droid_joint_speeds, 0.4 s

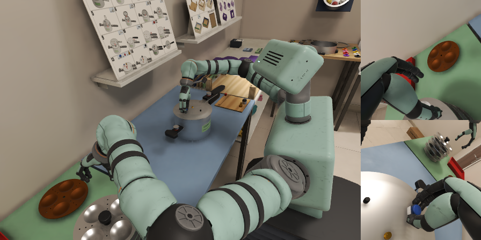R joints 95 64 -66 87 -80 86 102, 547 -144 156, -1 1 -100, -7 100 1, 16, tips 14 24 104, 21 53 105, 6 52 106. L joints 135 97 -112 110 -125 83 -139, 543 384 217, 0 0 -100, -91 -41 0, 59, tips 12 -4 104, 18 -75 105, 3 -76 105. Torso joints 164. Base. Camera 113 611 685, 44 -70 -56, -87 -49 -5

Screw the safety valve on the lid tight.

[0.00, 0.00, 0.00, 0.00, 0.00, 0.00, 0.00, 0.71, -0.004, -0.038, 0.008, 0.004, 0.024, 0.005, 0.001, 0.022, 0.007, 0.00, 0.00, 0.00, 0.00, 0.00, 0.00, 0.00, 0.26, 0.000, 0.000, 0.000, 0.000, 0.000, 0.000, 0.000, 0.000, 0.000, 0.000, 0.000, 0.000, 0.000]
